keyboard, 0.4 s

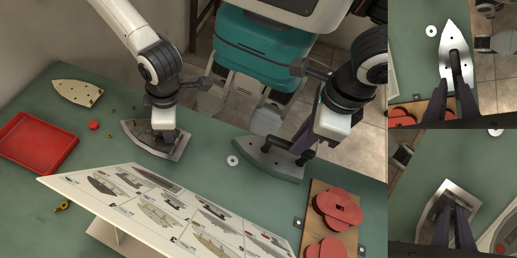R -47 542 305, 0 100 0, 3 0 -100, 9. L 255 459 241, 0 100 0, 40 0 92, 21. Base. Camera 580, 3 86 52, 100 -4 0

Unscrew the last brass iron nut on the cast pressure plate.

R> f3 s1 z15
